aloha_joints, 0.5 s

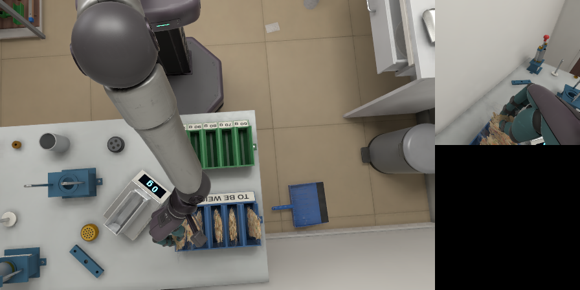R joints -15 61 2 86 92 -37 -6, 685 70 230, 47 16 -87, 32 -95 0, 2, tips 15 36 124, 21 53 126, 4 54 125, -13 49 122, -28 50 109. Torso joints 859. Base. Camera 522 196 1037, -10 1 -99, 6 100 0
[-0.266, 1.060, 0.027, 1.499, 1.606, -0.645, -0.108, 0.02, 0.015, 0.036, 0.124, 0.021, 0.053, 0.126, 0.004, 0.054, 0.125, -0.013, 0.049, 0.122, -0.028, 0.050, 0.109, 0.859, 0.000, 0.000, 0.000]

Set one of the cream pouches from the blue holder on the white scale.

[-0.253, 1.004, 0.046, 1.519, 1.645, -0.659, -0.168, 0.00, 0.016, 0.043, 0.122, 0.020, 0.048, 0.124, 0.004, 0.052, 0.125, -0.013, 0.047, 0.122, -0.028, 0.049, 0.109, 0.859, 0.000, 0.000, 0.000]
